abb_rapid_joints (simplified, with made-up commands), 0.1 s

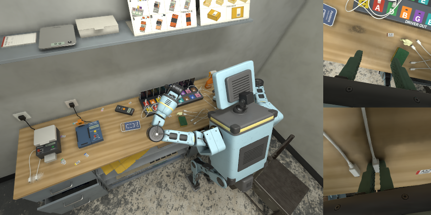R joints 119 43 -111 100 105 -87 46, 424 -240 815, -41 -6 -91, 14 -99 0, 11. L joints 143 71 -82 121 102 -103 53, 423 338 1104, 25 1 -97, 1 -100 0, 56. Torso joints 387. Base. Camera -234 761 2036, 54 -30 -78, -40 -91 6
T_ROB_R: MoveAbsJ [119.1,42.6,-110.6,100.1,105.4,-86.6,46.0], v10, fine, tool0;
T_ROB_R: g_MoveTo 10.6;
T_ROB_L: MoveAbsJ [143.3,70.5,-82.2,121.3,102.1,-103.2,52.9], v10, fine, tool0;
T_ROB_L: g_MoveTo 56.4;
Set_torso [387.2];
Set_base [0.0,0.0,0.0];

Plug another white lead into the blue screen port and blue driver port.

T_ROB_R: MoveAbsJ [118.9,42.6,-110.6,100.2,105.4,-86.2,46.0], v20, fine, tool0;
T_ROB_R: g_MoveTo 0.0;
T_ROB_L: MoveAbsJ [143.3,70.5,-82.2,121.3,102.1,-103.3,52.8], v10, fine, tool0;
Set_base [0.0,0.1,0.0];
